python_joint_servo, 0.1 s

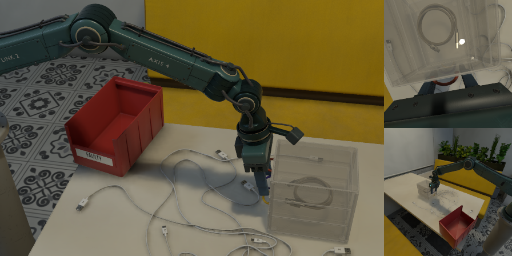R joints 43 65 54 1 49 2, 496 -460 92, 14 -15 -98, -72 -70 0, 52. Camera -55 -1072 888, 41 67 -62, 84 -55 -4
arm.servo_j([0.742, 1.141, 0.948, 0.020, 0.848, 0.039])
arm.gripper.move(0.052)

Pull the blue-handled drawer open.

arm.servo_j([0.743, 1.159, 0.912, 0.021, 0.864, 0.038])
